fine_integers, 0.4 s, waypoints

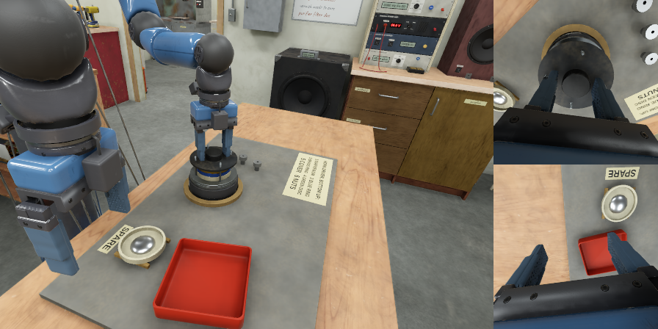R 438 -465 1029, 0 0 -100, 0 100 0, 94. L 493 -126 970, 0 0 -100, 81 58 0, 54. Base. Camera 655 -673 1287, -12 84 -52, 98 18 7
43835,-46480,102864,-2,31391,-31,9400,49297,-12621,97001,-14332,-27929,-1,5350,0,0,0

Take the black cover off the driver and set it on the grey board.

43837,-46470,102866,-1,31390,-33,9400,49318,-12661,96991,-14330,-27932,1,1350,-7,4,2
